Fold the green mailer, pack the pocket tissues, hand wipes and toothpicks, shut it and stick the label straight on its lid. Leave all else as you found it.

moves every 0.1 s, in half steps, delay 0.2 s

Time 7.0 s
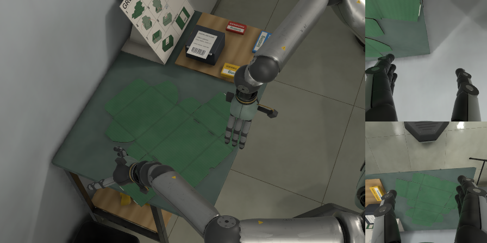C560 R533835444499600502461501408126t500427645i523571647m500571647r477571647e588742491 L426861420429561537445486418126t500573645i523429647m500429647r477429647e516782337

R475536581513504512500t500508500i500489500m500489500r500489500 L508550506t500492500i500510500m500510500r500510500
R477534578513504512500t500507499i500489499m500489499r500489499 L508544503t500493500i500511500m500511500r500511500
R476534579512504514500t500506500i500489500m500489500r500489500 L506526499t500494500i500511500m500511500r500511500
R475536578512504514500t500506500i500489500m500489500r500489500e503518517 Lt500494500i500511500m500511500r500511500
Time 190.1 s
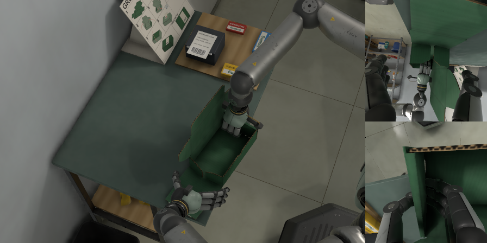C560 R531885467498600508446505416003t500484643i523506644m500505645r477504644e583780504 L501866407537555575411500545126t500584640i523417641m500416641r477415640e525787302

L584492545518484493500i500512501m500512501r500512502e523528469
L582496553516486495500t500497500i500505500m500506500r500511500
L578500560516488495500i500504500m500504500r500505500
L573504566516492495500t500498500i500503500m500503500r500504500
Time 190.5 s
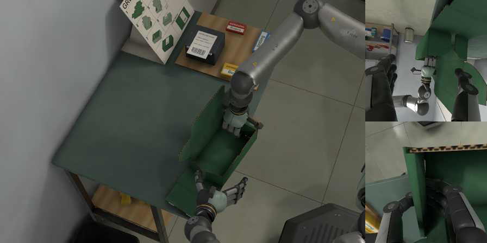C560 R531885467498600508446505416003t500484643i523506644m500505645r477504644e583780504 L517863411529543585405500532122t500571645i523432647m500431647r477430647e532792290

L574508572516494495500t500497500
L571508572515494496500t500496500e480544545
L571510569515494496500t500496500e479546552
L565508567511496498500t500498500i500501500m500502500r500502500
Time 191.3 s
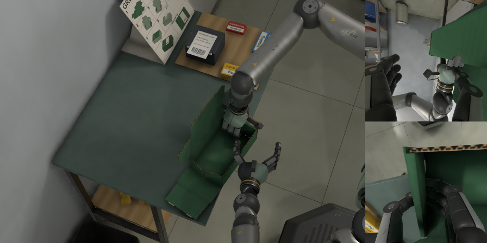C560 R531885467498600508446505416003t500484643i523506644m500505645r477504644e583780504 L547865440521523595402500522109t500565646i523438647m500438647r477439647e527810305

L526502542
L525502536e494514542
L523502532e494510538
L516500522
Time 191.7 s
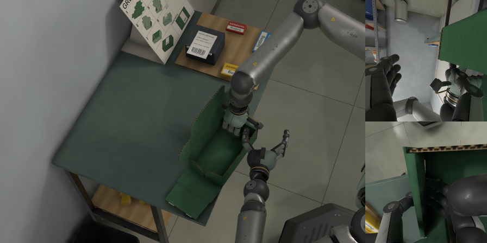C560 R531885467498600508446505416003t500484643i523506644m500505645r477504644e583780504 L554866452521522595402500522109t500565645i523437647m500437647r477437647e525816316

hold
hold
hold
hold
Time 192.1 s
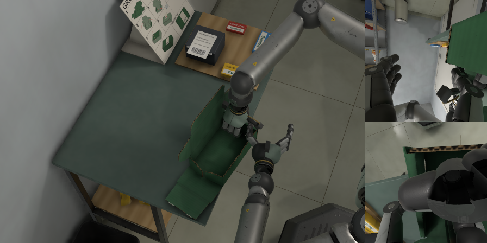C560 R531885467498600508446505416003t500484643i523506644m500505645r477504644e583780504 L558866456521522595402500521109t500565645i523437647m500437647r477437647e524818321

L498506506
L496510509
L497512508
L499510504
L502510501
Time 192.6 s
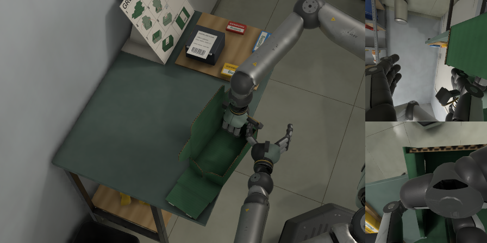C560 R531885467498600508446505416003t500484643i523506644m500505645r477504644e583780504 L557867457521522595402500521109t500565645i523437647m500437647r477437647e524818322

L500512500
L500514500
L500516500
hold
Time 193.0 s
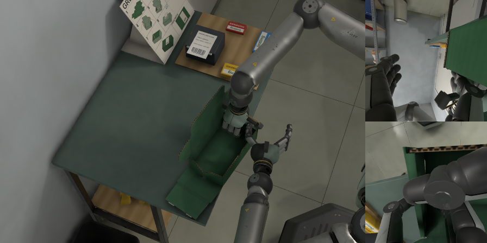C560 R531885467498600508446505416003t500484643i523506644m500505645r477504644e583780504 L557869458521522595402499521110t500565645i523437647m500437647r477437647e524820322

hold
hold
L501518498
L501522498
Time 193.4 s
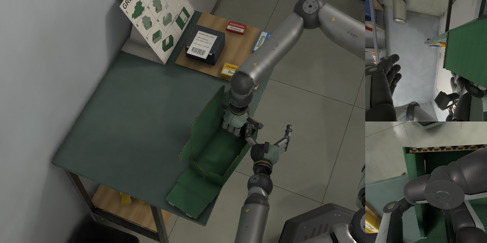C560 R531885467498600508446505416003t500484643i523506644m500505645r477504644e583780504 L557869458520521596402498521109t500565645i523437647m500437647r477437647e525820322

L501526498t500500499
R504520501 L501530498
L501532498
L501536498
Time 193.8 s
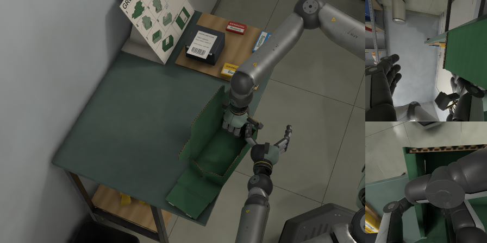C560 R531885467498600508446505416003t500484642i523506644m500505645r477504644e583781504 L557870458520520596402496521109t500565645i523437647m500437647r477437647e525821322

hold
Lt500500501
hold
hold
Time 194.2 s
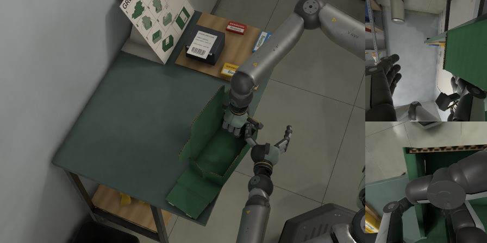C560 R531885467498600508446505416003t500484642i523506644m500505645r477504644e583781504 L557870458519519596402494521110t500565644i523437647m500437647r477437647e525822323

L501514496
L500498490t500499501
L495484479e494474478
L489472464t500499501e496466465
R504514501 L476468442e505462439
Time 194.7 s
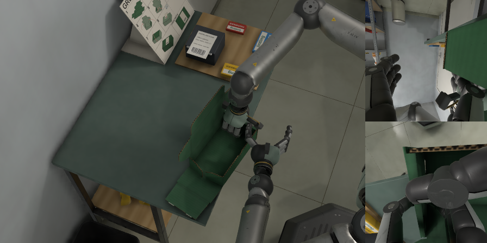C560 R531886468498600508446505416003t500484642i523506644m500505645r477504644e583781504 L557870457520521596402496521110t500565645i523437647m500437647r477437647e525820322

R503508500 L465474419t500498500i500501500m500501500r500501500e515458419
R503504500 L458482412491496498500t500495500i500505500m500505500r500504500e521452414
R501500498498498499500 L452488413484490501500t500492500i500508500r500508500e526446415
R501498498500492500500 L451490414480488503500t500497500i500504500m500504500r500504500e531444421
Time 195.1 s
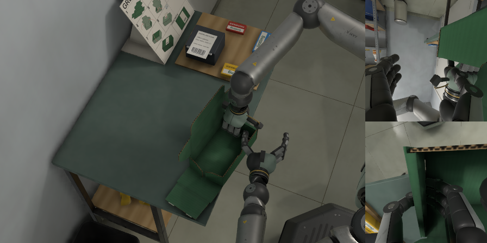C560 R531885468498600508446505416004t500484642i523506645m500505645r477504645e583780504 L552864445521523595402500521109t500564645i523437647m500438647r477437647e526812309

R503500500500486500500 L451492414479488505500t500498500i500504500m500505500r500504500
R504500501500482500500 L451492414478488503500i500504500r500504500
R504500501500482500500 L452496417480488500500t500498500m500504500
R502500501500482500500 L451500419484486498500t500497500
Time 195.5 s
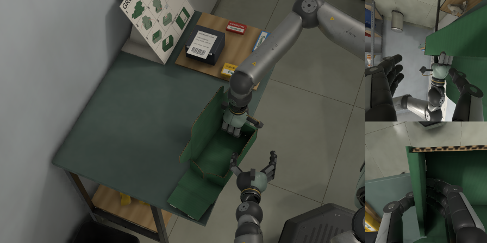C560 R530885467498600507451505413004t500484642i523507645m500505645r477504645e583780504 L540862425512536593401500513098t500559645i523443647m500443647r477443647e533801290

R502500501500484500500 L449506418488484493500t500497499
R502500501500490500500 L449508418489482492500t500498500i500502500m500502500r500501500
L452508420492482491500t500493500i500505500m500505500r500505500
L467512433494478491500t500499500i500501500m500501500r500501500
